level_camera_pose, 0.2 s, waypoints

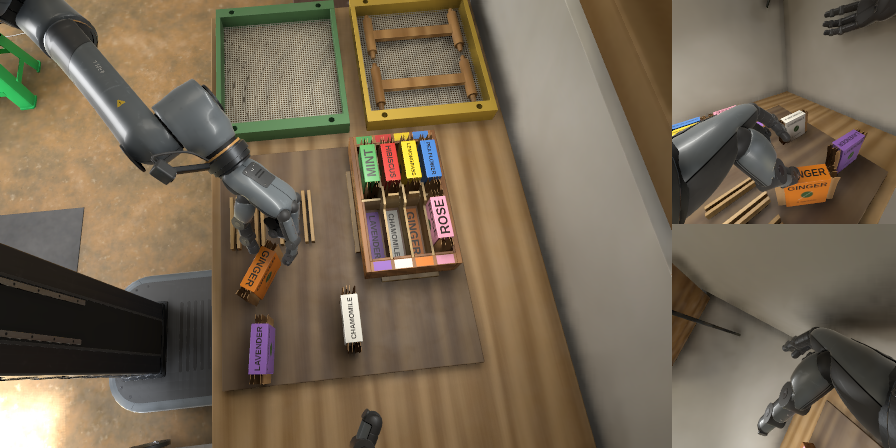R 68 386 -82, 68 -1 74, 71 26 -65, 96, tips 17 -13 122, 29 106 124, 6 107 125, -18 107 121. L -99 598 174, -2 82 -57, -96 14 23, 25, tips 17 -18 123, 26 -75 125, 6 -44 75, -13 -40 66. Camera 722, 0 94 34, 100 0 0
R517597229568499574571526435096t500500500i500500500m500500500r500500500 L475650293498582443404514523025t500500500i500500500m500500500r500500500

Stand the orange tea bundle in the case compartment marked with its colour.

L470651292497582443404514525026
